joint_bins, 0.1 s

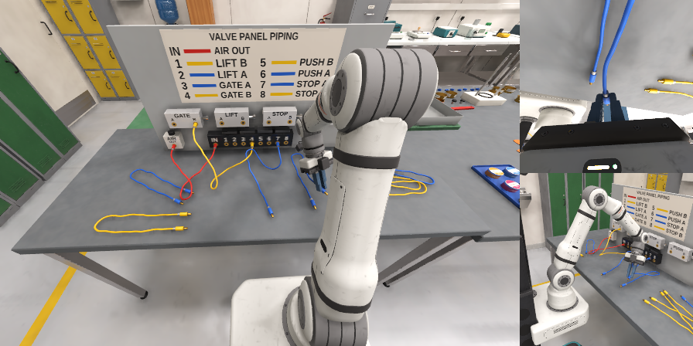R joints 6 21 113 -18 74 156, 426 -103 77, -47 -25 -85, 46 -89 1, 12. Torso joints 405. Base. Head -3 46. Camera 4 145 597, 70 -4 -72, -6 -100 0

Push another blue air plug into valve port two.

119 127 124 123 130 118 0 128 128 128 128 128 128
